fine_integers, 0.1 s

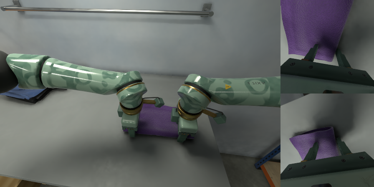R 510 -93 838, 14 -1 -99, -99 0 -14, 61. L 506 78 838, 14 0 -99, -99 0 -14, 59. Base. Head 8 40. Camera 208 12 1252, 76 11 -64, 14 -99 0
51029,-9273,83763,-21464,21549,-1577,6055,50603,7790,83761,-21488,21426,-1522,5937,0,0,0,1410,6978

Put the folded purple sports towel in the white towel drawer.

51239,-9249,83502,-21452,21562,-1572,2422,50799,7806,83290,-21483,21440,-1498,2283,10,-1,0,1417,6983
